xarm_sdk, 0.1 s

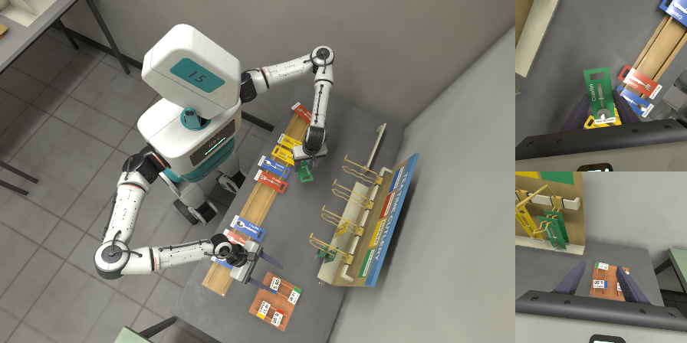R 611 -160 203, 74 24 -63, 31 -95 0, 73. L 397 264 124, 7 -4 -100, -55 -83 -1, 54. Base. Camera 543 -257 1311, -21 29 -93, 71 70 5
right.set_servo_cartesian([611.0, -160.3, 203.1, -179.9, -51.1, 18.2])
right.set_gripper_position(487)
left.set_servo_cartesian([396.8, 263.5, 124.2, -179.6, -4.4, -33.7])
left.set_gripper_position(361)
base.move(0.0, 0.0, 0.0)

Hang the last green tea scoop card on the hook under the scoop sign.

right.set_servo_cartesian([610.6, -188.5, 210.7, -180.1, -46.8, 18.4])
left.set_servo_cartesian([422.3, 226.7, 130.3, -179.6, -15.3, -14.1])
left.set_gripper_position(344)
